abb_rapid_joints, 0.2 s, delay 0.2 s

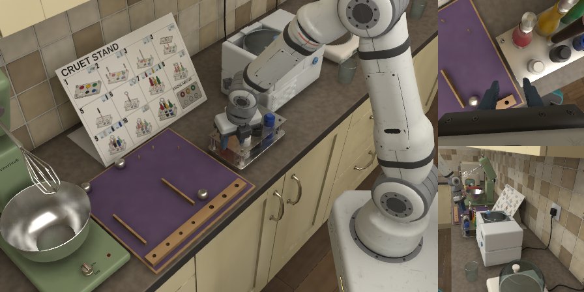R joints 33 19 129 -21 22 50, 413 -268 118, 10 -23 -97, -90 -44 1, 43. Torso joints 580. Base. Camera 449 650 1011, 0 -71 -70, -100 -1 1
MoveAbsJ [33.2,18.6,128.5,-21.5,22.1,49.7], vmax, fine, tool0;
g_MoveTo 42.8;
Set_torso [579.9];
Set_base [0.0,0.0,0.0];

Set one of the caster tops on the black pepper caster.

MoveAbsJ [16.6,26.2,125.1,-41.1,27.8,105.0], vmax, fine, tool0;
